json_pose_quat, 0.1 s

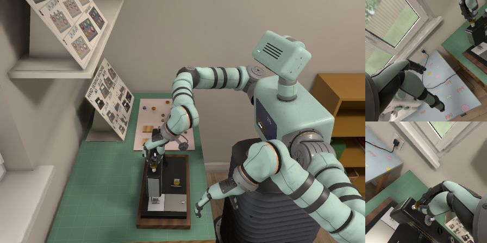R 548 93 274, -1 0 -100, 98 -20 -1, 6, tips 13 30 104, 20 48 105, 5 49 106. L 413 362 343, 0 0 -100, -100 0 0, 81, tips 13 10 103, 18 -89 104, 3 -90 105. Base. Camera 604 809 966, -16 -79 -59, -98 18 3
{"right": {"position": [0.548, 0.093, 0.274], "rotation": [0.002, -0.775, -0.632, 0.004], "gripper": 0.006, "thumb": [0.013, 0.030, 0.104], "index": [0.020, 0.048, 0.105], "middle": [0.005, 0.049, 0.106]}, "left": {"position": [0.413, 0.362, 0.343], "rotation": [0.002, 0.707, -0.707, 0.000], "gripper": 0.081, "thumb": [0.013, 0.010, 0.103], "index": [0.018, -0.089, 0.104], "middle": [0.003, -0.090, 0.105]}, "base": [0.000, 0.000, 0.000]}

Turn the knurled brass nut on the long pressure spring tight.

{"right": {"position": [0.549, 0.092, 0.273], "rotation": [0.003, -0.601, -0.800, 0.001], "index": [0.020, 0.049, 0.105]}, "left": {"position": [0.413, 0.363, 0.343], "rotation": [0.002, 0.708, -0.707, -0.001]}}
